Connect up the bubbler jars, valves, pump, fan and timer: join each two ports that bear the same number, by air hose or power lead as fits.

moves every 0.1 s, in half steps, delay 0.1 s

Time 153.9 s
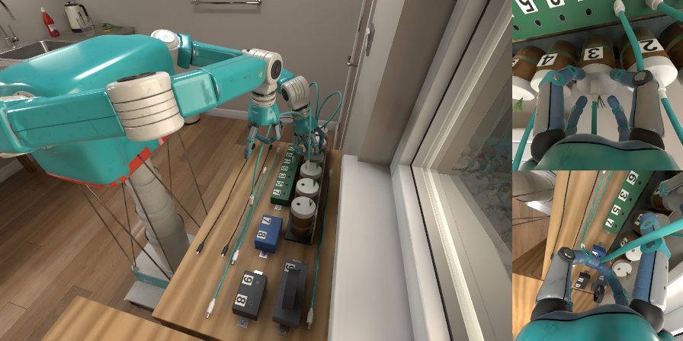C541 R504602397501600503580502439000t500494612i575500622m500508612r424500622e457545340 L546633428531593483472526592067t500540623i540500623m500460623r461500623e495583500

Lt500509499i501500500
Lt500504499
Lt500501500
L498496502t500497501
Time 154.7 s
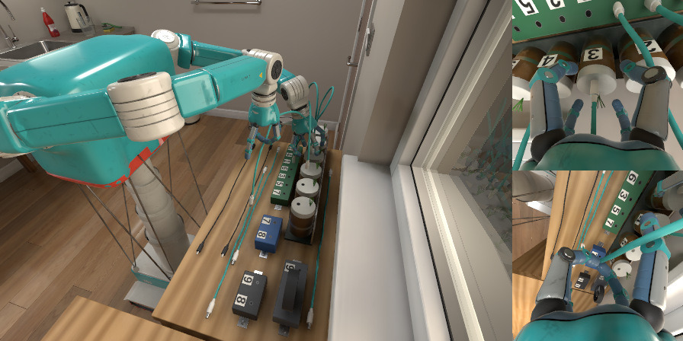C541 R504602397500600503580502439000t500494612i575500622m500508612r424500622e457545340 L545632428531593482472527592076t500546623i544500623m500457623r457500623e494582502

L453470528494502501500t500497500
L437470535492502500500
L423470540490500500500t500499500
L416474528488500499500
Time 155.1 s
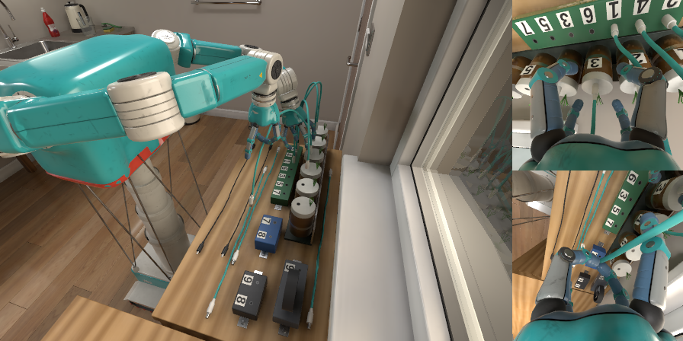C541 R504602397500600503580502439000t500494612i575500622m500508612r424500622e457545340 L534626434531592477473531591072t500542623i544500623m500457623r457500623e490580516

L415482505486502499500
L417492477486502499500
L418500453485500501500t500501500
L420506437485500501500
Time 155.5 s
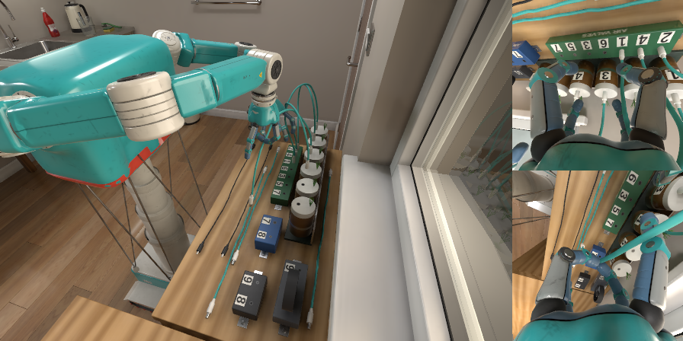C541 R504602397501600503580502439000t500494612i575500622m500508612r424500622e457545340 L516623433532589468474541588072t500542623i544500623m500457623r457500623e487583520

L422508429486502499500
L423510425486502499500
L423510425486500499500
L423508425484500498500
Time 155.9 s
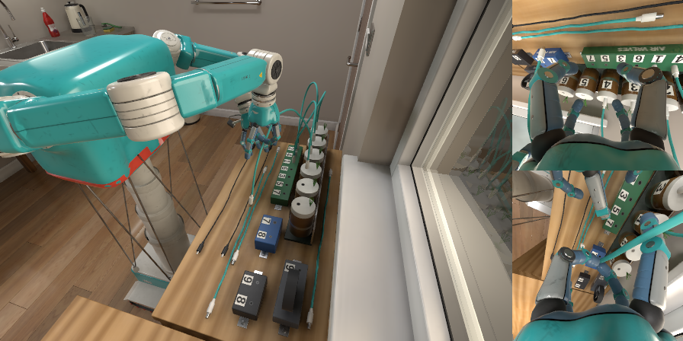C541 R504602397501600503580502439000t500494612i575500622m500508612r424500622e457545340 L499626417532585458475550583073t500543623i544500623m500457623r457500623e489593508

L421508425484502498500
L421510425486502499500
L423508425486502499500
L428508430486500499500e484538427
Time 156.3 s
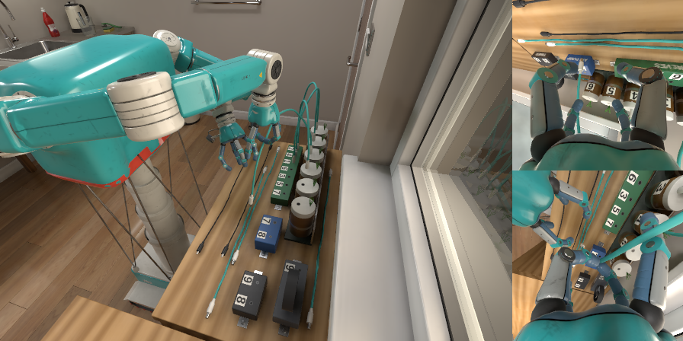C541 R504602397501600503580502439000t500494612i575500622m500508612r424500622e457545340 L482628401532580449476559577073t500543623i544500623m500457623r457500623e487604492

L436506440486500499500
L449504454490502498500
L464504467494502499500
L480502481
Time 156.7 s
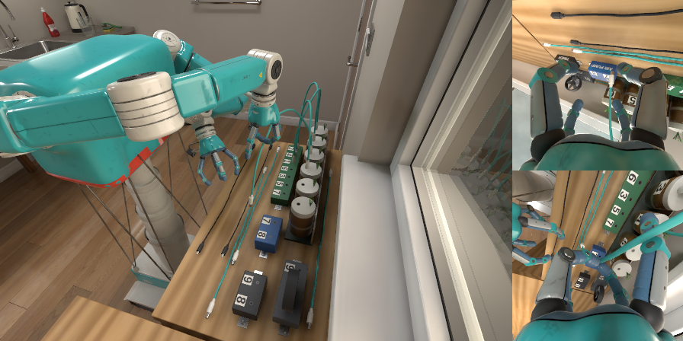C541 R504602397501600503580502439000t500494612i575500622m500508612r424500622e457545340 L470630389533575442477565572073t500543623i544500623m500457623r457500623e483609481

L491498494498500502500
hold
hold
hold
